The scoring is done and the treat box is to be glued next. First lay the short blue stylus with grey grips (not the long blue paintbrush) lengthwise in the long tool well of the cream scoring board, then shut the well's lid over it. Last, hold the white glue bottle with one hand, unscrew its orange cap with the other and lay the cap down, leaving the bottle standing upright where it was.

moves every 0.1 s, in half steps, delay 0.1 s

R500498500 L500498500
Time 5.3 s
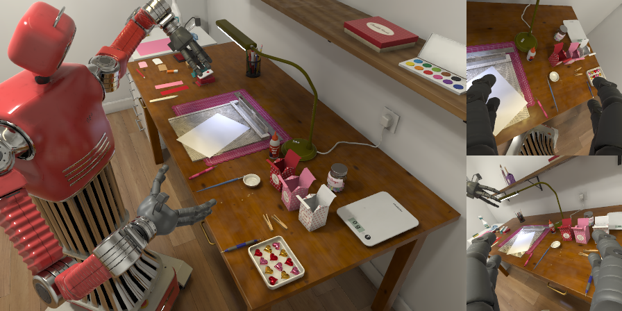C540 R467660407547515587581533451126t518426647i518574647m482574647r482426647e384708375 L472641539562575478504470405126t518574647i518426647m482426647r482574647e402631619

R496498495499500502500 L501500494502498501500t500496500i500504500m500504500r500496500
R492500490499500506500 L503506483503496502500t500493500i500508500m500508500r500492500
R488502481497500510500 L507512469507496504500t500490500i500510500m500510500r500490500
R485504475494500513500 L511518460507494507500t500490500i500510500m500510500r500490500
R484506472495500516500 L513522456507492507500t500492500i500510500m500510500r500490500e650562435
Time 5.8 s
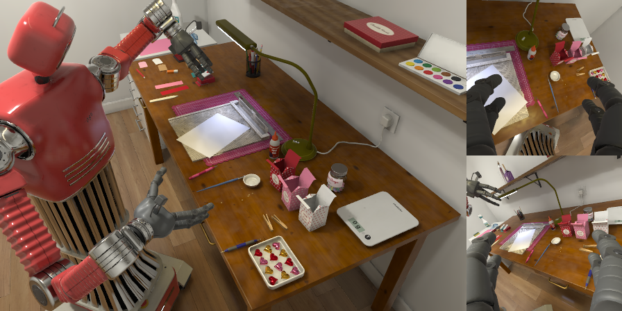C540 R465660404546519587579536450126t518426647i518574647m482574647r482426647e384707373 L473643535561577482507473404113t518565647i518436647m482436647r482564647e414634616

R480508467494498517500 L512528446507492507500t500494500i500510500m500510500r500490500e637550417
R472510457493498524500 L511538427511490505500t500495500i500511500m500511500r500489500e627524407
R468512448491498527500 L513550410513490506500t500494500i500511500m500511500r500489500e617506396
R470516446490500529500e468460438 L513552405512490503500t500493500i500511500m500511500r500489500e595492401
R468516448488500530500e460452431 L512554404510490503500t500492500i500511500m500511500r500489500e577484404
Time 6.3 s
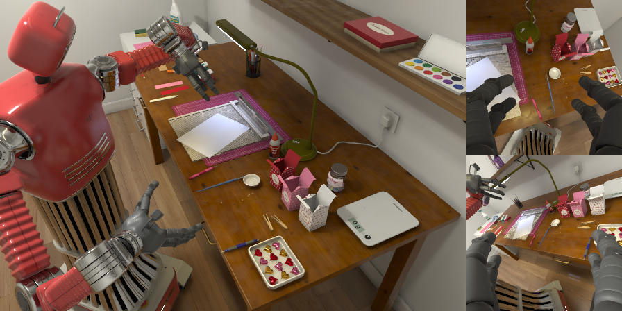C540 R459664393540534585571547448126t518426647i518574647m482574647r482426647e380702364 L477654517557582495516482403085t518554647i518452647m482452647r482548647e449644595

R466518451489498533500e457444432 L508556406509492501500t500492500i500511500m500511500r500489500e564484406
R468520452489498533500e458438435 L508558406507494500500t500492500i500511500m500511500r500489500e557484406
R470522453488498535500e459434437 L510560407507494500500t500491500i500512500m500512500r500488500e546476409
R467524454488498535500e465432446 L508558406505494499500t500492500i500512500m500512500r500488500e538466406
R469526455487498537500e470434456 L507558408505494499500t500491500i500512500m500512500r500488500e532460405
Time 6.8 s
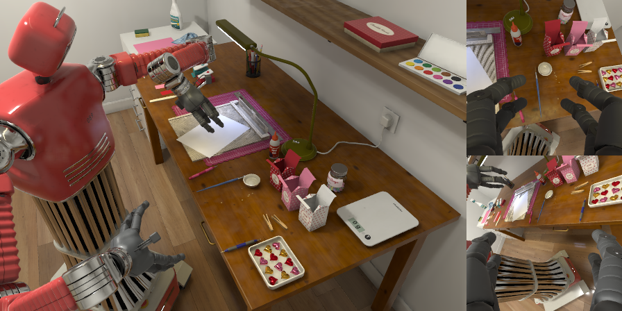C540 R451671380526553581555561443126t518426647i518574647m482574647r482426647e369687347 L480669492557582506524490403055t518540647i518469647m482469647r482531647e467639569

R470528456487500537500e479438466 L508558406505494499500t500490500i500505500m500505500r500495500e524456400
R474526463486500534500e488448474 L510560407505496499500t500489500i500504500m500504500r500496500e517456396
R477522469488498528500e494458482 L508558406504496498500t500489500e510454391
R483514478493498519500e497472489 L507558408504496498500t500494500i500502500m500502500e501458386
R491506488495500511500e499484495 L507556411504496498500t500498499i500503499m500503499r500497499e498482389
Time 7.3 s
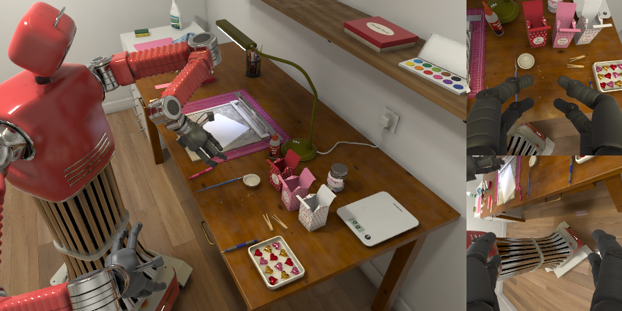C540 R444678370508566575536568436126t518426647i518574647m482574647r482426647e365672338 L483685468558581513529495404030t518524647i518478647m482478647r482522647e473627541

Re499494497 L509558409504496498500t500498500i500501500m500501500r500499500e497516390
L509556409502496497500t500498500
L510558407503496495500
R497498501 L508558406503496495500
L508558406503498495500
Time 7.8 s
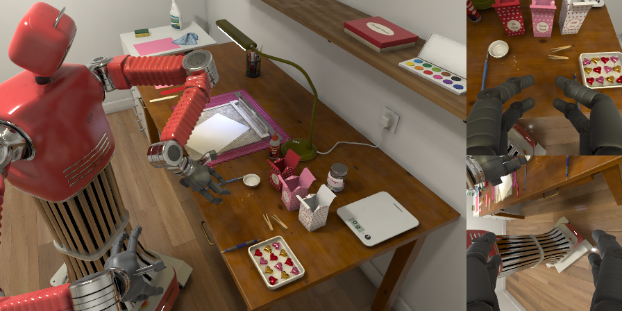C540 R443679369505567574534568435126t518426647i518574647m482574647r482426647e365670337 L486701444560578519533498406026t518521647i518479647m482479647r482521647e471630511

L509556409503498495500
L509554419503498495500
L511552432502498497500
L514552450
L519550469501500498500e477548469
